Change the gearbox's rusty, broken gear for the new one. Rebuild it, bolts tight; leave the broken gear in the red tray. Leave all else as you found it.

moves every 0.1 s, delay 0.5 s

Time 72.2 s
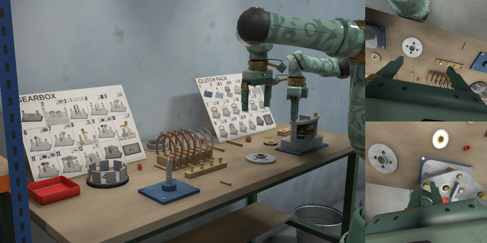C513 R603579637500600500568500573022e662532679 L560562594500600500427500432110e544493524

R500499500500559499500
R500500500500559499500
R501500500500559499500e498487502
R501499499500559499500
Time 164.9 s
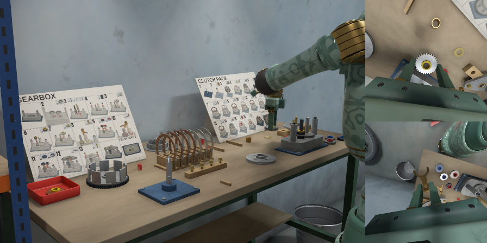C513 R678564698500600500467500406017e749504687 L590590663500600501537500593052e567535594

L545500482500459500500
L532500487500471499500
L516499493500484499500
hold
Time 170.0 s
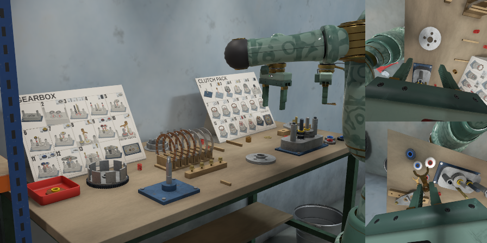C513 R638572673501600500467500406017e707508701 L573564609500600500436500577067e538512548

R467505480 L489498490
R477504487
R488502494
hold
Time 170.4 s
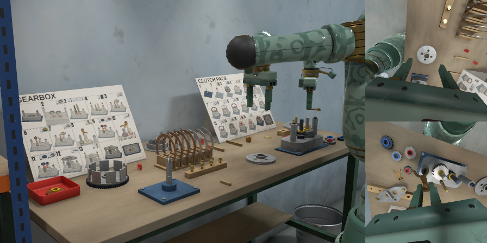C513 R621575663501600500467500406017e683510698 L560562598501600501434500575067e538510528

hold
hold
hold
hold
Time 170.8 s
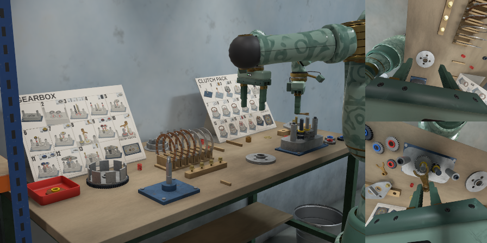C513 R610577656501600500467500406017e671511693 L557562596501600500433500574067e539510525

hold
L501499500
R500500501
L501500500
hold
R501500499
R502504499500502500500
R502509500500504500500
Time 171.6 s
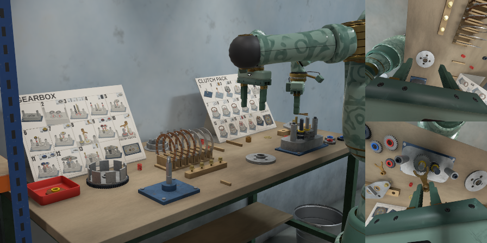C513 R610577656500600500467500405017e671511694 L557562596500600500433500574067e539509525

R502511500
R501511500
R500514500
R500518499
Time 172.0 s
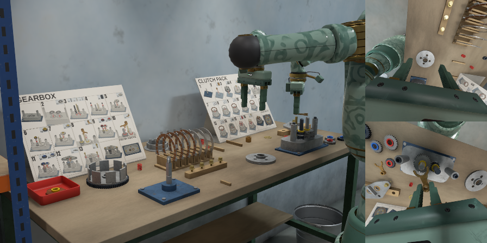C513 R610578657500600500466500406017e672512694 L557562596500600500433500574067e539510525

R501520499
R501520500
R501516500
R500511500
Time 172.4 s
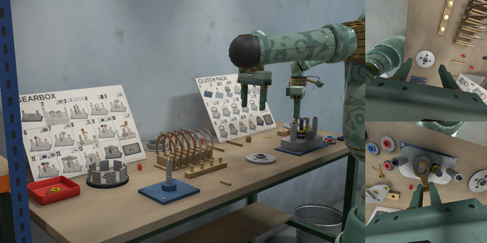C513 R610584657500600500464500407017e672515693 L557562596500600500433500574067e539510525

R500505500
hold
hold
R501502499500500500515
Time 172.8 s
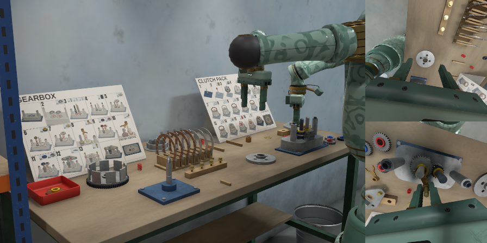C513 R611592657500600500464500407017e672521692 L557562596500600500433500574067e539510525

hold
hold
hold
R500492500
R500481500
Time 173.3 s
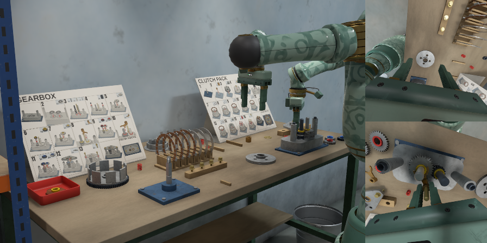C513 R610593657500600500464500407019e672522692 L557562596500600500433500574067e539510525

R502469501500499500500
R506460503500496500500
R519465506500487500528
R539482512500474500500
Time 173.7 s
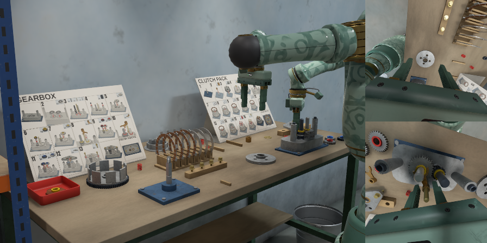C513 R611592657500600500464500407032e672521692 L557562596500600500433500574067e539510525

R552496517500466500500
R557502518500463500500e560510511
R555508516500463499500
R551518515500466499500
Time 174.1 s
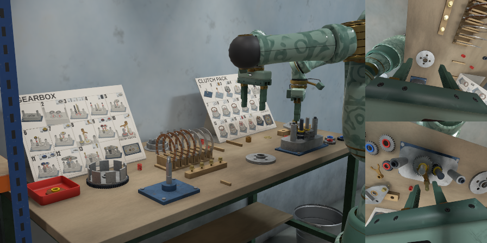C513 R614578658500600500472500404043e676512695 L557562596501600500433500574067e539510525

R542529512500472499500
R530538509500481499500
R518538505500489500500
R508531502501495500500
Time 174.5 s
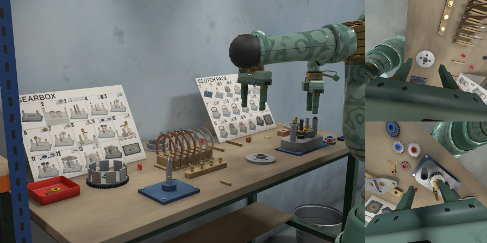C513 R634578664499600500517500401060e699515700 L557562596500600500433500574067e539510525

R503519500501498500500
R501508499
hold
hold
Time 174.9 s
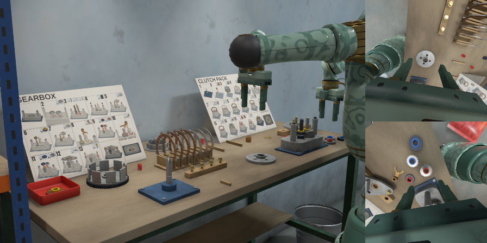C513 R649591669500600499550499414060e714523698 L558562596500600500433500574067e539510525

hold
R501508499
R501518499
R502524498
